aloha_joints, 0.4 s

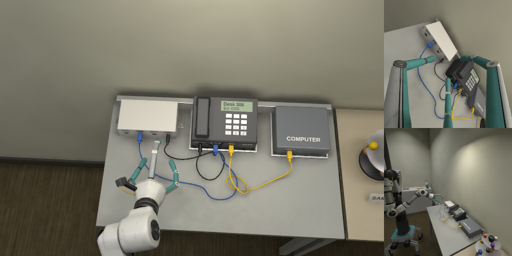R joints 4 17 -25 127 -1 -68 83, 603 -131 157, 81 19 -55, 45 -81 39, 74, tips 0 -43 199, 38 22 200, -38 22 199. Torso joints 422. Base. Camera 267 -347 1248, 38 12 -92, 29 -96 -1
[0.065, 0.291, -0.432, 2.215, -0.014, -1.187, 1.447, 0.42, 0.000, -0.043, 0.199, 0.038, 0.022, 0.200, -0.038, 0.022, 0.199, 0.422, 0.000, 0.000, 0.000]

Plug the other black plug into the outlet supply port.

[0.091, 0.324, -0.451, 2.359, 0.037, -1.410, 1.430, 0.43, 0.000, -0.044, 0.199, 0.038, 0.022, 0.200, -0.038, 0.022, 0.199, 0.422, 0.000, 0.000, 0.000]
